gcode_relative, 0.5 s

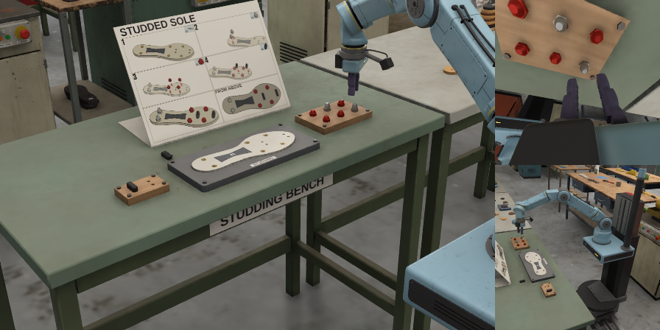R 693 -172 960, 0 -1 -100, 49 -87 1, 25. Base. Camera -480 1065 1608, 71 -54 -45, -62 -79 -3

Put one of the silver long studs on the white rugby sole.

G91 G1 X-6.2 Y-2.5 Z-28.9 A0.4 B-0.3 C0.0 S25.0
